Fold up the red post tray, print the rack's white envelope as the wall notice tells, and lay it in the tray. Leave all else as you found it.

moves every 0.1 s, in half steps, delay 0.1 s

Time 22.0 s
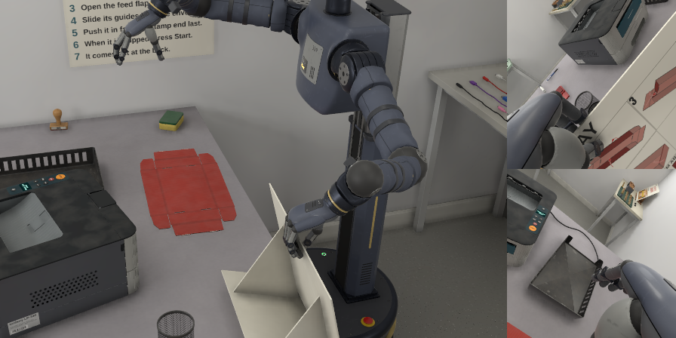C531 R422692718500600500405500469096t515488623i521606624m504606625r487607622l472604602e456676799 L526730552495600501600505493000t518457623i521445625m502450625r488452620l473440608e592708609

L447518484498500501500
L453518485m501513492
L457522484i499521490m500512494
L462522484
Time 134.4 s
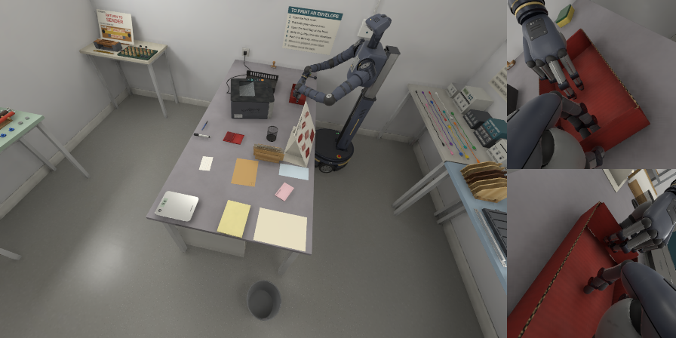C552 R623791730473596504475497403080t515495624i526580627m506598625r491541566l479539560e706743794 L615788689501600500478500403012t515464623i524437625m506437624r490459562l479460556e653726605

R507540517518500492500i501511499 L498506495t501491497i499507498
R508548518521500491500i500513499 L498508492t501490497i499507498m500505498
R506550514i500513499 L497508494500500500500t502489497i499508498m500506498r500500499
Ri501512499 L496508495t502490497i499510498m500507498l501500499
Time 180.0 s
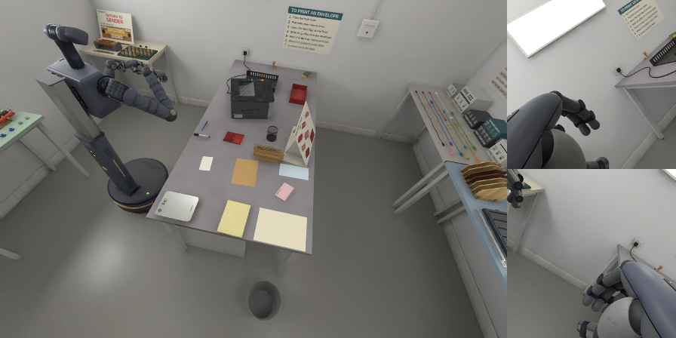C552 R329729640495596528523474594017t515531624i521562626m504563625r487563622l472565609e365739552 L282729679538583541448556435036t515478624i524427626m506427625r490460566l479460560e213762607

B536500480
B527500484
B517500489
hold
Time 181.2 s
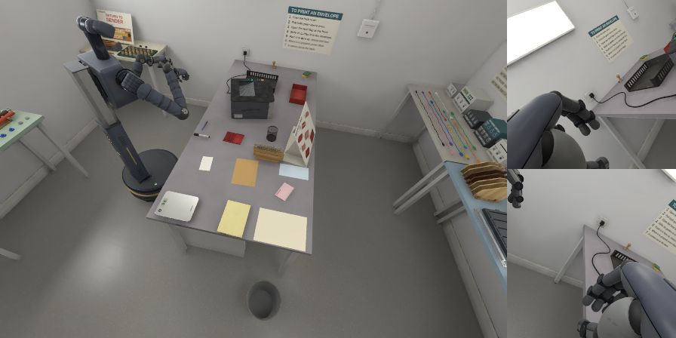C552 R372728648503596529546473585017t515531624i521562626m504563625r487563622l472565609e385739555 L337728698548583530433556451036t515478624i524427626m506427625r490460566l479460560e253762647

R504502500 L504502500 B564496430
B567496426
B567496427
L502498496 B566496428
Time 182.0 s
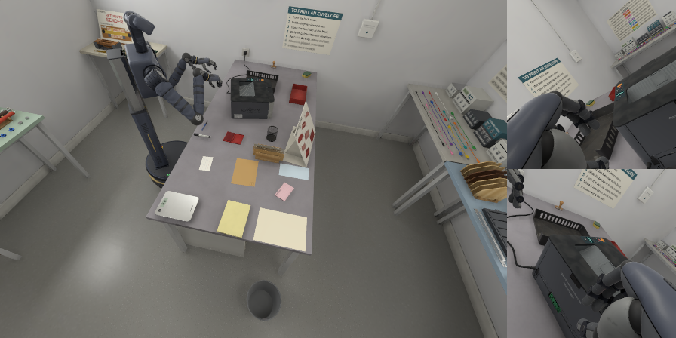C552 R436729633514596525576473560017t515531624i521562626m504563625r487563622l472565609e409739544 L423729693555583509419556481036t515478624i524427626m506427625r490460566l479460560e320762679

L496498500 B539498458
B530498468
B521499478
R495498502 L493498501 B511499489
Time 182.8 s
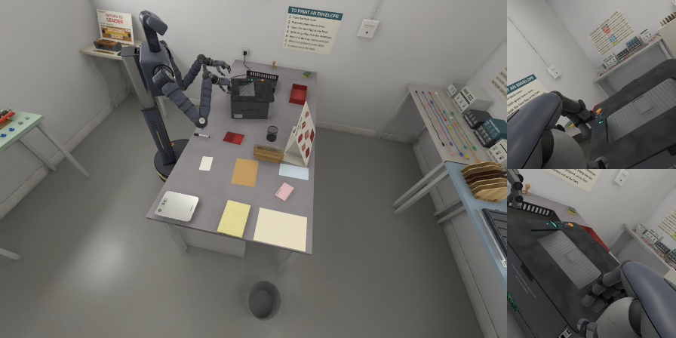C552 R454728623517596523583473549017t515531624i521562626m504563625r487563622l472565609e417739537 L449728684556583501417556492036t515478624i524427626m506427625r490460566l479460560e350762684

L503500499
hold
hold
hold
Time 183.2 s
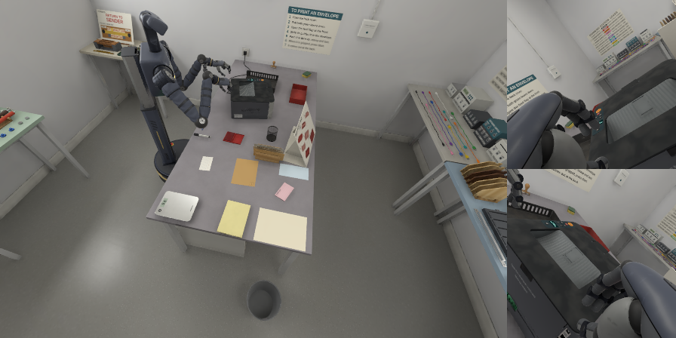C552 R454728623517596523583473549017t515531624i521562626m504563625r487563622l472565609e417739537 L450728684556583501417556492036t515478624i524427626m506427625r490460566l479460560e351762684

hold
hold
R507502488502508501500 L488518489501502494500e459508510 B500500500
R515504472504516502500 L474538477501504485500e410514520
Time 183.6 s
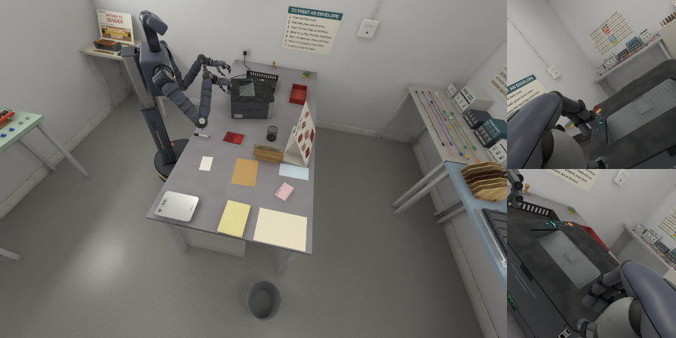C552 R455729622517596523584473547017t515531624i521562626m504563625r487563622l472565609e417739536 L449730683557582501418557493036t515478624i524427626m506427625r490460566l479460560e347763685

R522506459506522506500 L460558465502506476500e369512525
R527508449506528506500 L451572456502510471500e349504503
R532510445506532506500 L448578449501510469500e349494476
R532512445508532506500 L450576450501510469500e368484463
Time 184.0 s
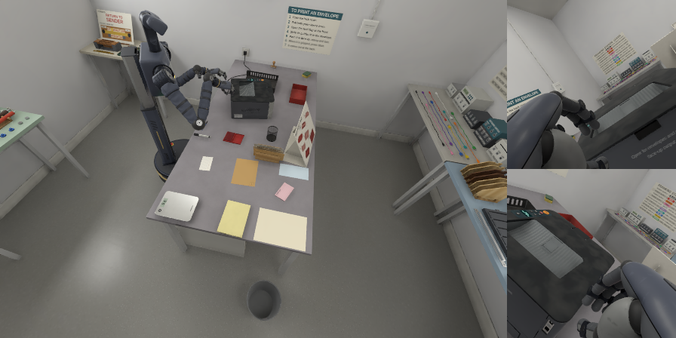C552 R460730613518595524592475531017t515531624i521562626m504563625r487563622l472565609e414740532 L441742676570571499429570498036t515478624i524427626m506427625r490460566l479460560e325764687

R527510451506528506500 L453570457502510471500e396480465
R524508459505524503500 L461562463502508476500e427480472
R519506469504518502500 L469548472501506482500e451484481
R514504478504514502500 L478534481500504487500
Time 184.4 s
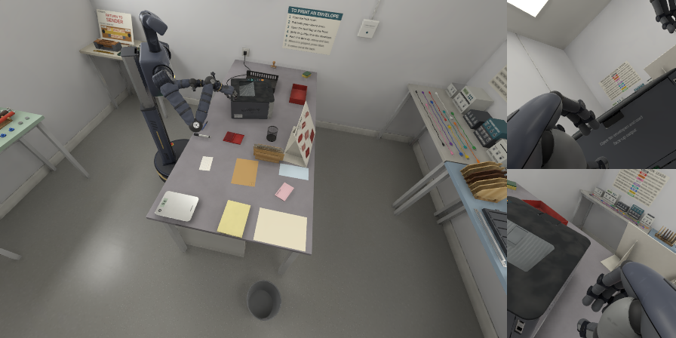C552 R467732602520595525597477509017t515531624i521562626m504563625r487563622l472565609e409740528 L431757665584555495446584503036t515478624i524427626m506427625r490460566l479460560e299760678

R507502488 L488518489500502491500
L497506496
R500500500
hold
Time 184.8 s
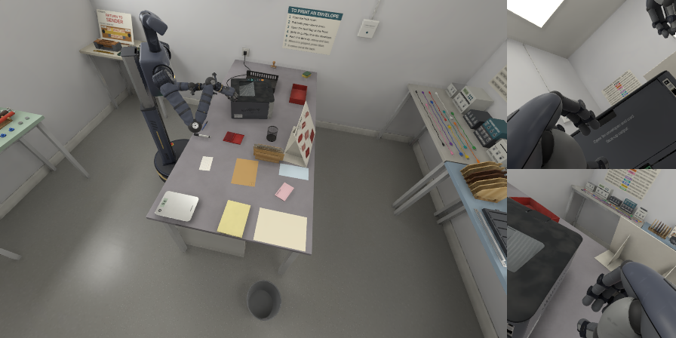C552 R468732601520595525597478506017t515531624i521562626m504563625r487563622l472565609e409741527 L430759664586551494449586504036t515478624i524427626m506427625r490460566l479460560e298759677

L500500500
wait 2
L502498501
hold
L500500500
hold
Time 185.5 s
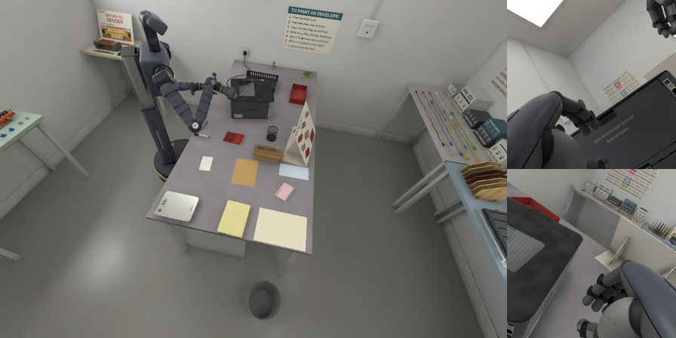C552 R468733601520595525597478506017t515531624i521562626m504563625r487563622l472565609e409741527 L430759664586551494449586504036t515478624i524427626m506427625r490460566l479460560e298759677

hold
Lt504499501i500496500m500499501
Lt528485498i502477499m501487503r500501505l500501501
Lt548464486i503455491m500461502r498491535l499500516
Lt545446469i502447480m499443491r493449553l492480540
Lt518439457i501457475m498443478r493405529l482437536
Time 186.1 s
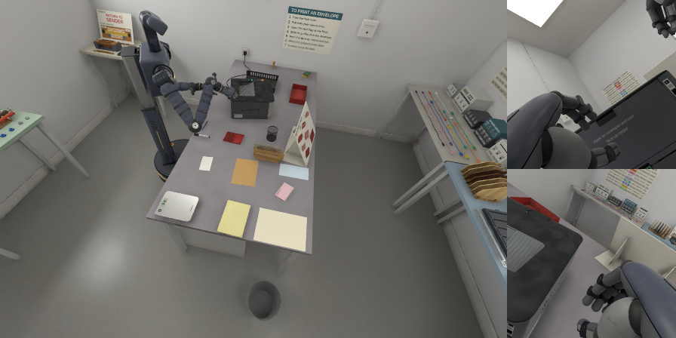C552 R468733601520595525597478506017t515531624i521562626m504563625r487563622l472565609e409741527 L430759664586551494449586504043t546464622i526402624m507409629r490461579l479462564e298759677

Lt493452463i500476482m498466481r495414498l480424509
Lt485472479i500488489m499485489l488444487
Lt492491493i500497497m500497498l498482490
Lt496503506i501507507m500525515r501507505l500496497
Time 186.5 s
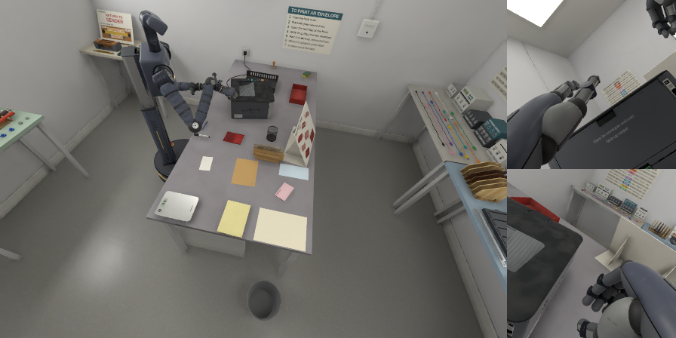C552 R468732601520595525597478506017t515531624i521562626m504563625r487563622l472565609e409741527 L430759664586551494449586504028t561399575i526358599m504353608r483364606l459386594e298759677

Lt493512514i502515514m500580512r503554517l503521512
Lt484517517i502525519m501601471r506594490l512563506
Lt475516513i502520513m501571443r506583449l518576473
Lt477510506i501511506m501525452r503541444l512550451
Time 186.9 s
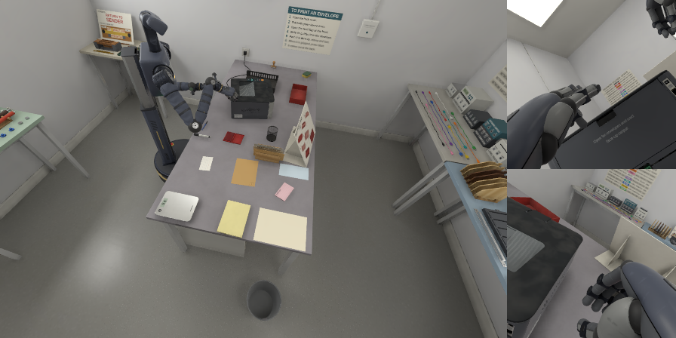C552 R468733601520595525597478506017t515531624i521562626m504563625r487563622l472565609e409741527 L430759664586551494449586504000t556411589i528373612m505436616r487423619l465413605e298759677

Lt486506500i500504502l508514464
Lt496506495i499506503m500500493
Lt502506498m500499495r500499495l501499495
L520510501499500506500t500503499r500498495
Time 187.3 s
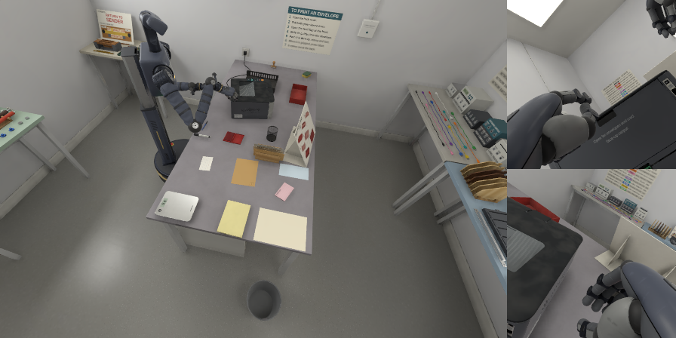C552 R468733601520595525597478506017t515531624i521562626m504563625r487563622l472565609e409741527 L430759664586551494449586504000t533419594i529388621m506461567r490464563l478463558e298759677

L555528507500500516500t500503500
L575532508500502516500t500502500
L568524505
L553516503
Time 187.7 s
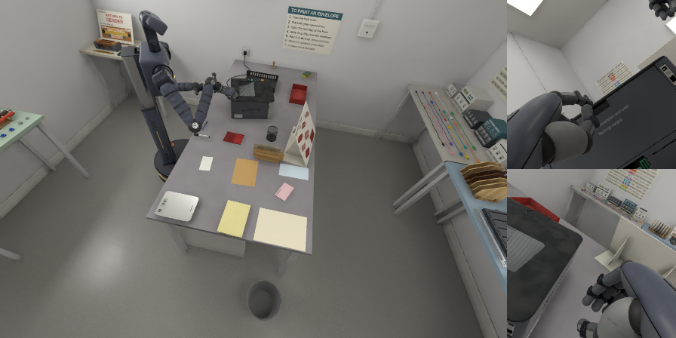C552 R467732601520595525597478506017t515531624i521562626m504563625r487563622l472565609e409741527 L440764665581558493442581504000t533422594i528390621m506460564r490462559l478463555e308762679

L539508503
L530504503
L524504502
L518508501
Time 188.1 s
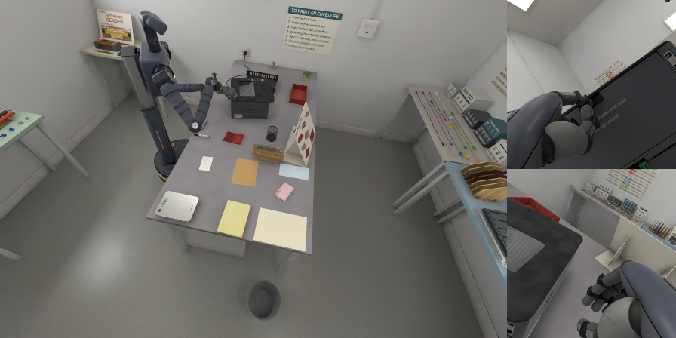C552 R467732601520595525597478506017t515531624i521562626m504563625r487563622l472565609e409741527 L449766666581559493441581504000t533422594i528390621m506460564r490462559l478463555e318764681

L507518499
L505530498
L507536499i500502500
R504502500 L507542499i501505502
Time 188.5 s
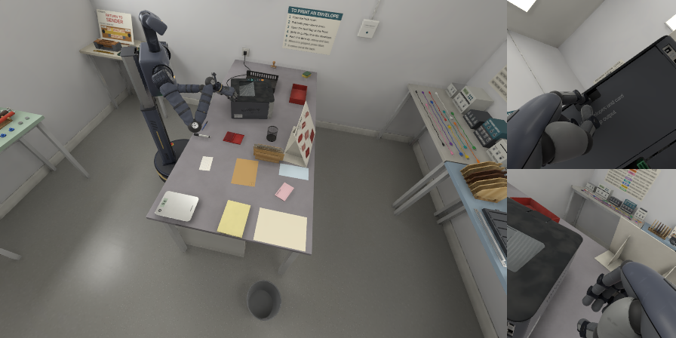C552 R467732601520595525597478506017t515531624i521562626m504563625r487563622l472565609e409741527 L451769666582557493443582504000t533422594i528383619m506460564r490462559l478463555e320765680

L507544499i501506503
L505540498i501511506
L504530500i500516508
L504524500i500522511
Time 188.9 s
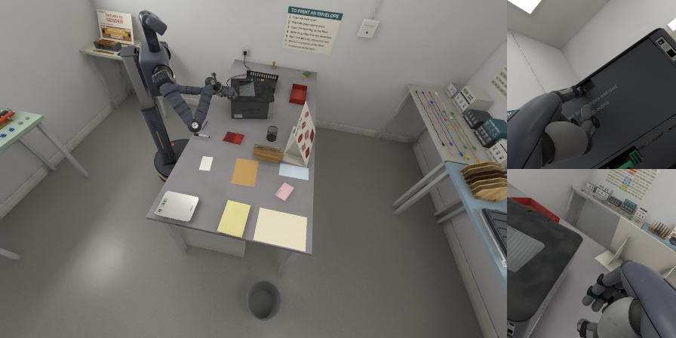C552 R467732601520595525597478506017t515531624i521562626m504563625r487563622l472565609e409741527 L452774666583555492445583503000t533422594i530370610m506460564r490462559l478463555e320765680

Li500525513
Li500527513
L503524499i499530514
L498524499i499532514
L492526498i498534514
L485526499i498536514
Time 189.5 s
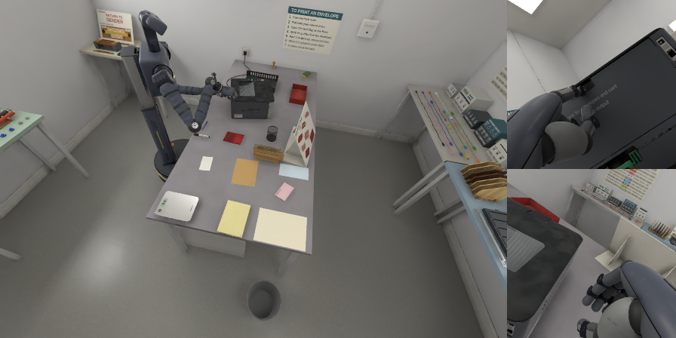C552 R467732601520595525597478506017t515531624i521562626m504563625r487563622l472565609e409741527 L451773666583555492445584503000t533422594i530372611m506460564r490462559l478463555e320765680

L474524497i498537514
L464520499i498540514
L462516500i498541513
L462514498i497540512
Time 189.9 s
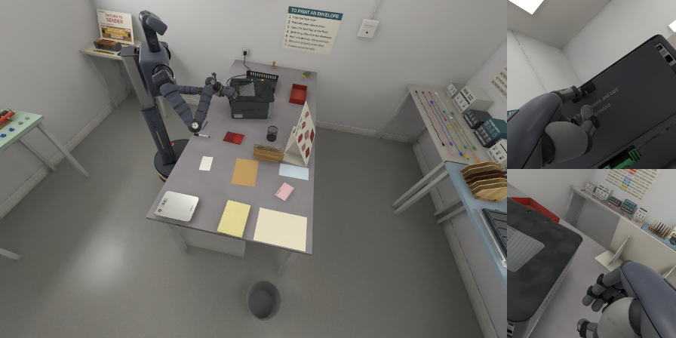C552 R467732601520595525597478506017t515531624i521562626m504563625r487563622l472565609e409741527 L446772665583555492445584503000t533422594i530377615m506460564r490462559l478463555e315764679

L462516498i497537509
L464520499i496534506
L464518499i496528503
L463512501i496522501
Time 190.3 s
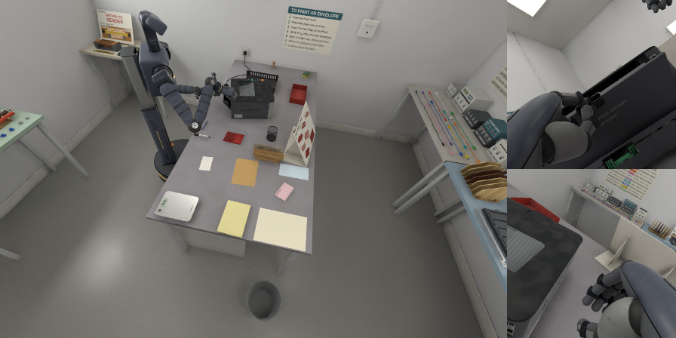C552 R467732601520595525597478506017t515531624i521562626m504563625r487563622l472565609e409741527 L437772665583555492445583503000t533422594i530404625m506460564r490462559l478463555e305762679

L459490501i498511500
L446462498i500496500
L454458498i501482499
L478478499i501480498
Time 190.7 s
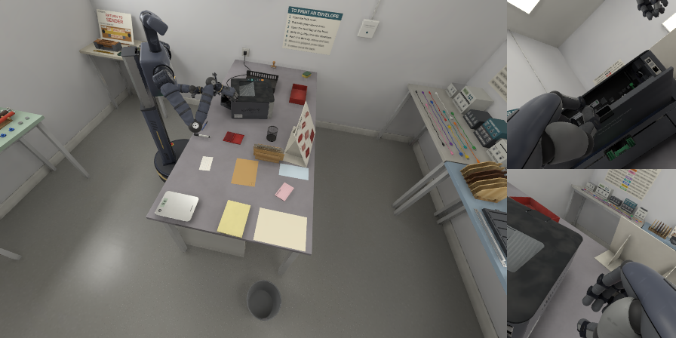C552 R468732601520595525597478506017t515531624i521562626m504563625r487563622l472565609e409741527 L426768664581558493442581504000t533423595i527415626m506460564r490462559l478463555e293757678

Li501485497
Li501490497
Li501492497
hold
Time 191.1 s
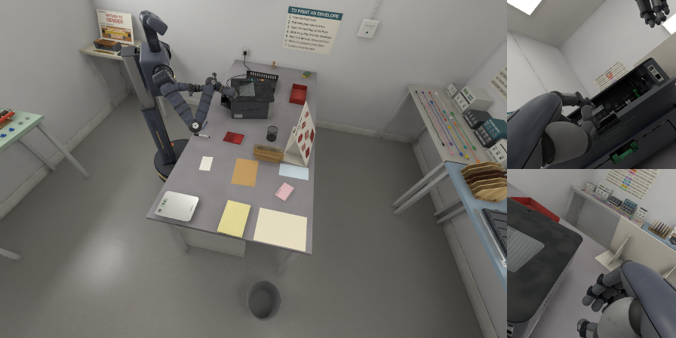C552 R468733601520595525597478506017t515531624i521562626m504563625r487563622l472565609e409741527 L425767664581559493441581504000t533422594i528396623m506460564r490462559l478463555e293756678

L498500499
L498502499
hold
hold
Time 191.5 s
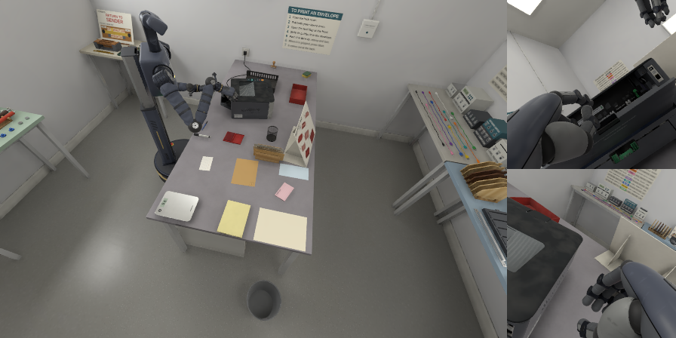C552 R468732601520595525597478506017t515531624i521562626m504563625r487563622l472565609e409741527 L424767664581559493441581504000t533422594i529390621m506460564r490462559l478463555e293756678

hold
Lt500502502i499500500
Lt498515515i497501501m500502511r500502504l500501501
Lt493544530i495502502m499490540r499501529l501504514
Lt487570528i494503503m499458557r497474557l500494539
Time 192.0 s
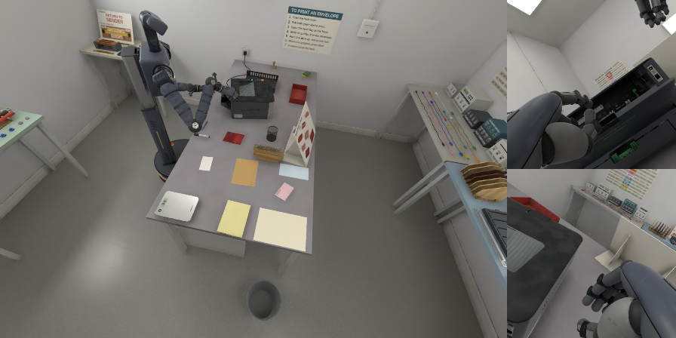C552 R468732601520595525597478506017t515531624i521562626m504563625r487563622l472565609e409741527 L424767664581559493441581504000t531439611i526391622m506462581r490466568l479465559e292756678

Lt486570512i495504502m498435544r497438555l496460551
Lt489547499i497502501m500446518r498438530l495433531
Lt494523496m500474502r500462505l495446507
Lm500491499r500484498l496472493
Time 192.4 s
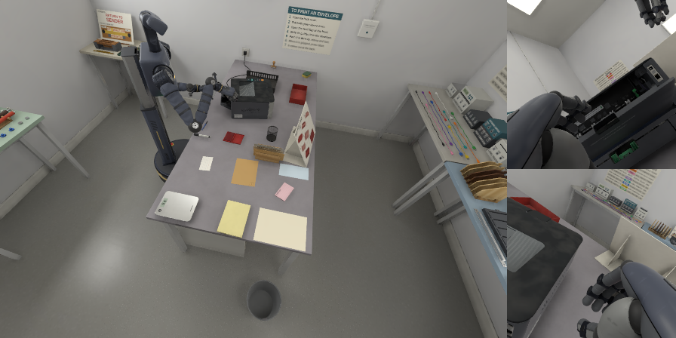C552 R468732601520595525597478506017t515531624i521562626m504563625r487563622l472565609e409741527 L424767664581559493441581504096t516509624i521394624m504397626r488402623l473406607e293756678

Lr500491498l499490495
L500498500
L503486490500500496500
L509470475499502488500r500499500
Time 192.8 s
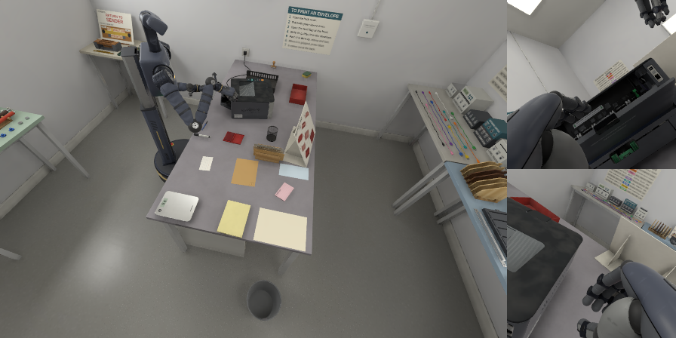C552 R468732601520595525597478506017t515531624i521562626m504563625r487563622l472565609e409741527 L424766663581558493443582504096t515512623i521394624m504394625r487394621l473398604e293757678

L516452461499504481500
L520436450497504476500
L523430444496504473500
L526430443496506473500
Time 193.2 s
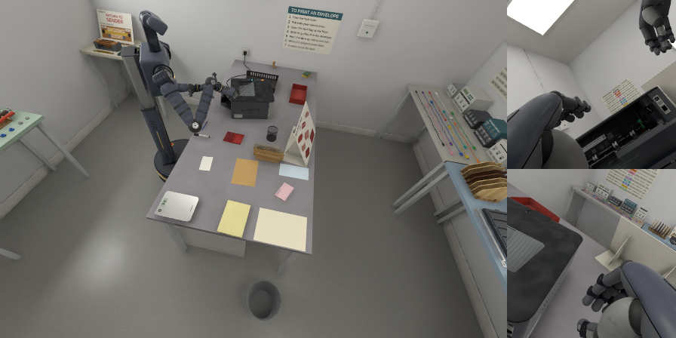C552 R468732601520595525597478506017t515531624i521562626m504563625r487563622l472565609e409741527 L429752653590543490457590504096t515512623i521394624m504394625r487393621l473398604e298759671

L538438446498506474500
L552450451498504474500
L571470461496502478500e582520465
L586490471496502482500
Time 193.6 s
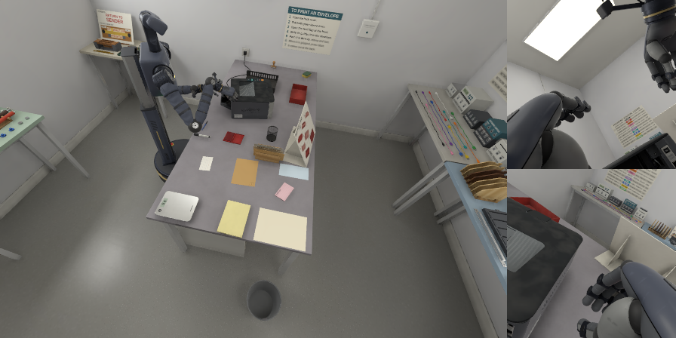C552 R468732601520595525597478506017t515531624i521562626m504563625r487563622l472565609e409741527 L438741643596527487474596504096t515512623i521394624m504394625r487393621l473398604e307762667

L592504477498502483500e602514491
L592508481497500485500e605510507
L580508491499500490500e591504517
L564506500e570498522
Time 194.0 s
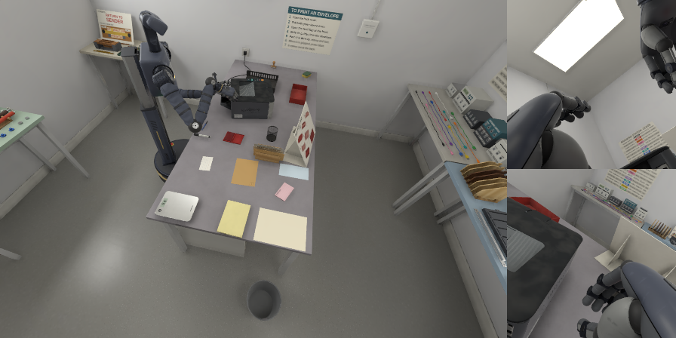C552 R468733601520595525597478506017t515531624i521562626m504563625r487563622l472565609e409741527 L459741638598514486486599502096t515512623i521394624m504394625r487393621l473398604e329765664

L546506502e550496520
L533506502e536496517
L519508503e522498514
L508512502e509500512
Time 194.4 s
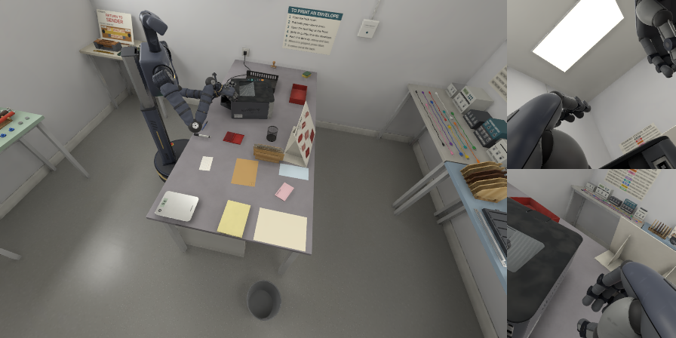C552 R468732601520595525597478506017t515531624i521562626m504563625r487563622l472565609e409741527 L469743639598514486487599502096t515512623i521394624m504394625r487393621l473398604e343765669

L503516499500500504500e502500508
L501518498501500507500e498500504
L501522498501500510500e495500502
L503526499502500513500t500505498e495500502
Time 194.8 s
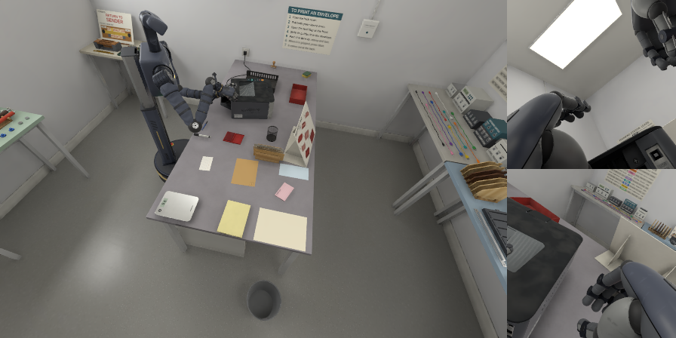C552 R467732601520595525597478506017t515531624i521562626m504563625r487563622l472565609e409741527 L469746639598517486483599502096t515508624i521394624m504394625r487393621l473398604e343765670

L504522500502500513500t500506498e496500500
L503514499501500510500e496502498
L492506498501500510500e487502495
L478496499t500508498
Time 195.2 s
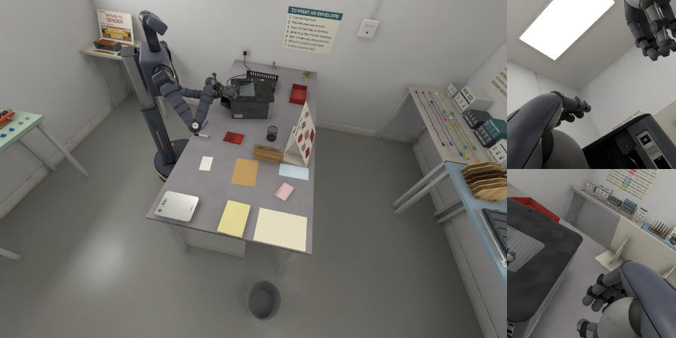C552 R467732601520595525597478506017t515531624i521562626m504563625r487563622l472565609e409741527 L469750638595526486474596504096t515509624i521394624m504394625r487393621l473398604e341765670

L455476499501500503500
L435458499t500501500
L442464532499496497500t500497501
L468482576498494495500
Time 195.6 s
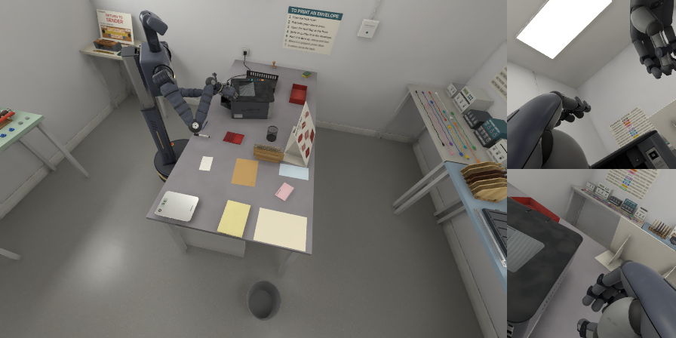C552 R467732601520595525597478506017t515531624i521562626m504563625r487563622l472565609e409741527 L457743641595527487473596504096t515514622i521394624m504394625r487393621l472398603e329766668

L485494599499494493500
L489496605499494493500
L487494604499492493500
L485494601499492493500
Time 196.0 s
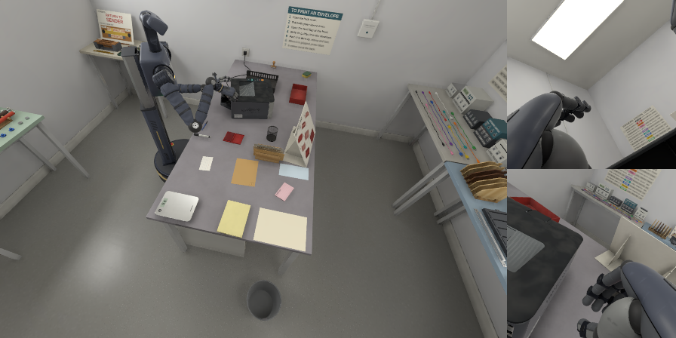C552 R468733601520595525597478506017t515531624i521562626m504563625r487563622l472565609e409741527 L454742664597523492478597502096t515512623i521394624m504394625r487393621l472398603e325765684

L485494599499492493500
L489496601499492493500
L507500597499492493500
L530502589500492491500
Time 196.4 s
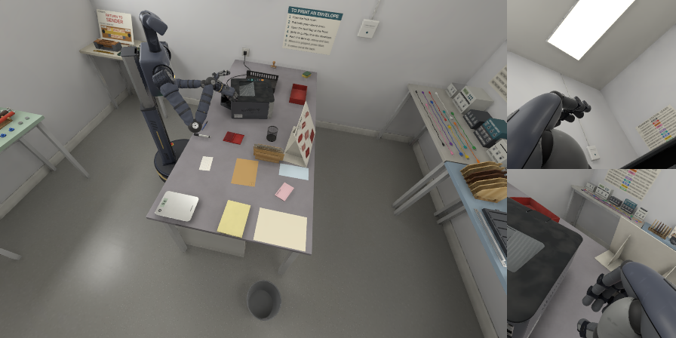C552 R468732601520595525597478506017t515531624i521562626m504563625r487563622l472565609e409741527 L452741683598518497482598501096t515512623i521394624m504394625r487393621l472398603e322762694

L547504557
L554508522501498498500
L546506504
L534506500500498500500
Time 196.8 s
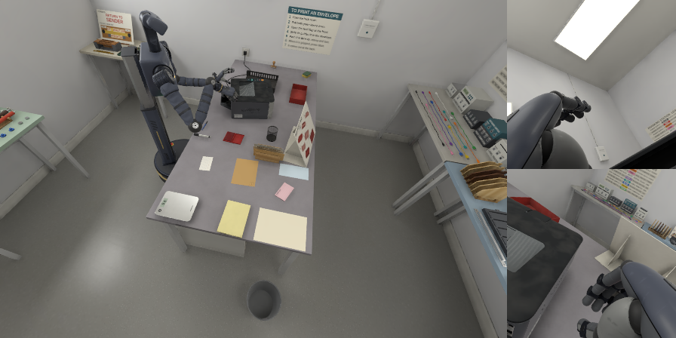C552 R468733601520595525597478506017t515531624i521562626m504563625r487563622l472565609e409741527 L463742694599514499486599500096t517513623i521394624m504394625r487393621l472398603e333760701

L520508501
L508512502t497499500
L504516502501500503500
L504520502501500507500
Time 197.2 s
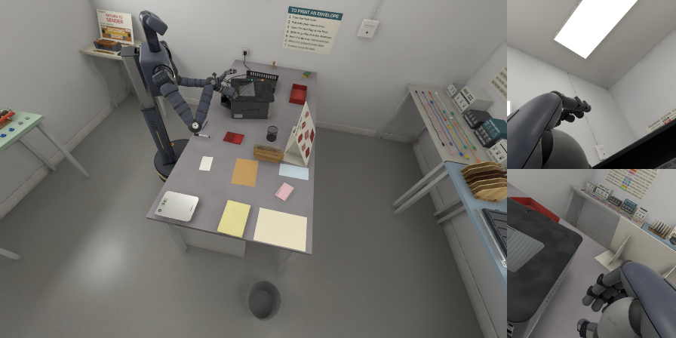C552 R468732601520595525597478506017t515531624i521562626m504563625r487563622l472565609e409741527 L465744694599514500486599500096t517511623i521394624m504394625r487393621l472398603e336760701

L504522502501500512500t496502499
L504526502501500514500
L504524502501500512500t495507497
L502516501501500510500t496506497
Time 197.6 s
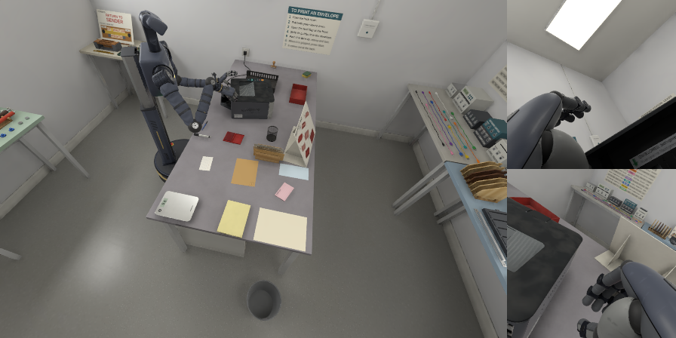C552 R468732601520595525597478506017t515531624i521562626m504563625r487563622l472565609e409741527 L466749694597523500477597500096t514510623i521394624m504394625r487393621l472398603e335760700

L491506500502500508500t498505498
L478496499502500505500t497506498
L454478498t498505498
L434460496t500500501
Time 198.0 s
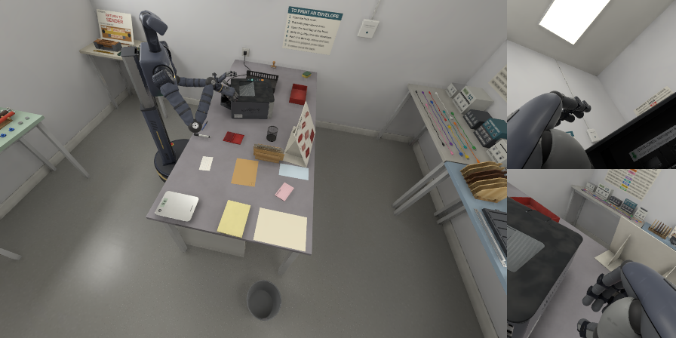C552 R468733601520595525597478506017t515531624i521562626m504563625r487563622l472565609e409741527 L461747694596527500473596501096t511514621i521394624m504394625r487393621l472397603e329761699

L448466495t501498501
Lt502498501
L500498500t503499501
hold
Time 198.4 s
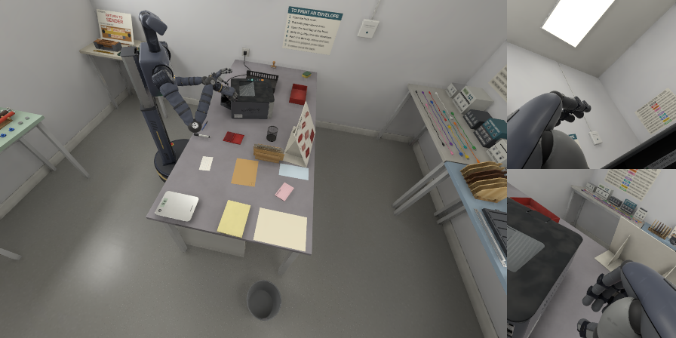C552 R468732601520595525597478506017t515531624i521562626m504563625r487563622l472565609e409741527 L454743693596527500473596501096t513513623i521394624m504394625r487393621l472397603e323761698

hold
hold
L498500499499500502500
R505502491499506502500 L497496496
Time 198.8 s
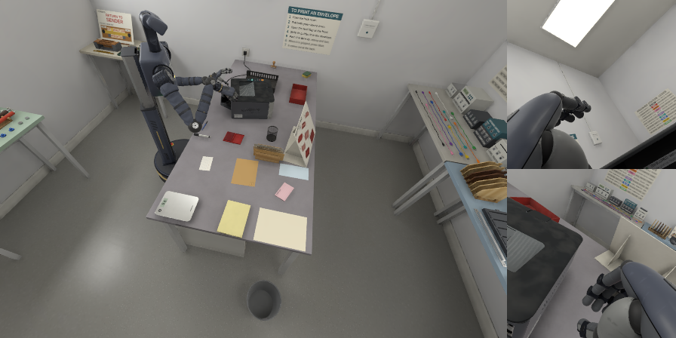C552 R468732601520595525597478506017t515531624i521562626m504563625r487563622l472565609e409741527 L454743693596527500473596501096t515512623i521394624m504394625r487393621l472397603e323761699

R517506473503516504500 L490484490500502504500
R529508450507528504500 L481472481501504507500
R539512428510540507500 L473458470500504509500
R546516414511548508500 L472448464500504513500
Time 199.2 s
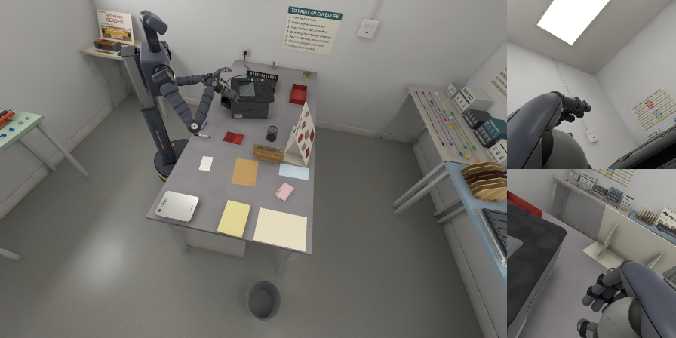C552 R474734591521594525597482485017t515531624i521562626m504563625r487563622l472565609e407741525 L450737689595533498467595501096t515512623i521394624m504394625r487393621l472397603e320762695

R550516411513552509500 L479442464500506516500
R552516412512552511500 L489440462500506521500
R554516413510552510500 L500442466500506525500e555512461
R552516412511552508500e511494501 L506448472499506527500e569506490
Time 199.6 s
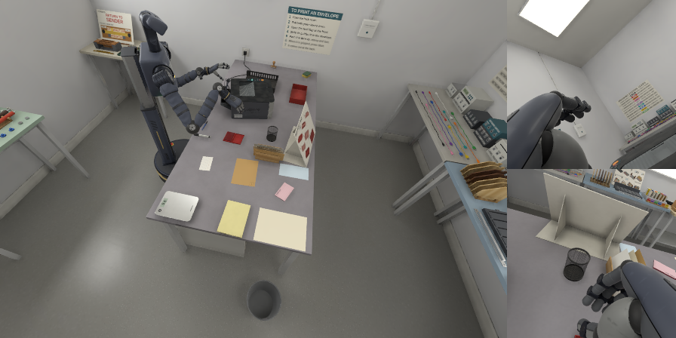C552 R484737574523594526587492452017t515531624i521562626m504563625r487563622l472565609e406742525 L447727681589545494455589502096t515512623i521394624m504394625r487393621l472397603e322764686

R549516413511552508500 L501464482499502531500e565498510
R549514413510552507500 L494478490498498533500e558494522
R551514414510552510500 L490486493496498532500e555490532
R552514412510552510500 L489494494496498532500e555484541
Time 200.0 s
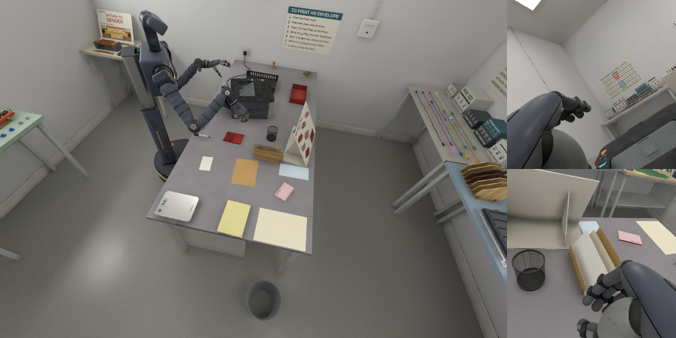C552 R495741554527593524562503421017t515531624i521562626m504563625r487563622l472565609e408740526 L446720677577564493436577501096t515512623i521394624m504394625r487393621l472397603e336764687

R552514412511552508500 L489502494498498533500e552480546
R551516414511550508500 L490508493498498533500e552478539
R550516411511550508500 L490514493496498532500e549480522
R552514412510552507500 L490518493495498534500
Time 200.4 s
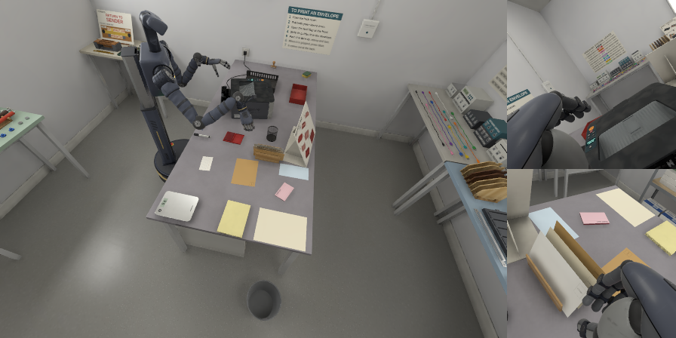C552 R509745532529593522522516404017t515531624i521562626m504563625r487563622l472565609e419734531 L443722676556582492417556498096t515512623i521394624m504394625r487393621l472397603e350759697

R554514413509552509500 L490518493497498535500
R548520419510548507500 L492516494496498532500
R537534436508538506500 L492514494497500528500e538478523
R524544459504524505500 L492512494498500524500e529476534
